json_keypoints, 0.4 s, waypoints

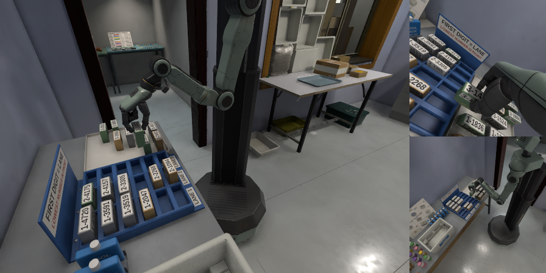R 389 -396 185, 2 -2 -100, 55 -83 3, 15, tips 19 32 148, 20 80 150, 8 54 76, -13 51 68. Base. Camera 1047 -25 587, -84 -12 -54, -13 99 -1
{"arm": {"points": [386.8, -392.8, 305.2, 379.0, -381.0, 184.8, 398.5, -410.5, 185.8], "thumb": [19.3, 32.1, 148.4], "index": [20.3, 79.6, 149.6], "middle": [8.5, 53.7, 76.1], "ring": [-13.4, 51.0, 68.1]}, "base": [0.0, 0.0, 0.000]}

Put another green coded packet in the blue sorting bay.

{"arm": {"points": [399.3, -307.3, 283.5, 395.4, -300.9, 163.3, 406.6, -317.8, 163.7], "thumb": [20.4, 46.7, 144.2], "index": [22.3, 65.7, 145.8], "middle": [8.5, 53.7, 76.0], "ring": [-13.4, 50.6, 68.5]}, "base": [0.1, 0.0, 0.000]}
